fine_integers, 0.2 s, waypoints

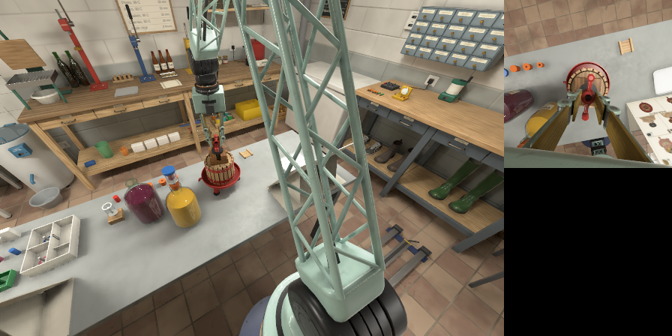R 761 -50 1066, 0 0 -100, -34 -94 0, 33. Camera 51 168 1588, 62 -36 -70, -50 -86 0
76053,-4962,106638,-30927,5454,-31,3325

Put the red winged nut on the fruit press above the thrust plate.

76047,-4972,106652,-29437,10715,-81,1771
